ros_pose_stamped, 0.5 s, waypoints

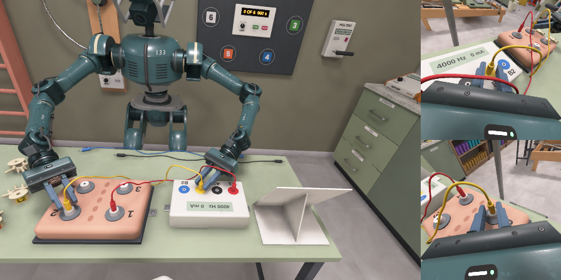R 743 -104 89, 66 64 -39, 69 -72 0, 23. L 650 256 79, 67 -64 -39, -69 -72 0, 23. Base. Camera 1154 215 564, -84 9 -53, 5 100 9
right_pose: {position: {x: 0.7430, y: -0.1036, z: 0.0889}, orientation: {x: -0.774, y: -0.314, z: -0.511, w: 0.204}}
right_gripper: {position: 0.0231}
left_pose: {position: {x: 0.6498, y: 0.2561, z: 0.0787}, orientation: {x: 0.774, y: -0.309, z: 0.513, w: 0.207}}
left_gripper: {position: 0.0233}
base: {forward: 0.0000, left: 0.0000, turn_left: 0.000}

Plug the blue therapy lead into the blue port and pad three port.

right_pose: {position: {x: 0.7284, y: -0.1149, z: 0.0949}, orientation: {x: -0.776, y: -0.359, z: -0.483, w: 0.187}}
left_pose: {position: {x: 0.6383, y: 0.2667, z: 0.0847}, orientation: {x: 0.785, y: -0.343, z: 0.480, w: 0.189}}
left_gripper: {position: 0.0239}
base: {forward: -0.0004, left: 0.0000, turn_left: 0.000}
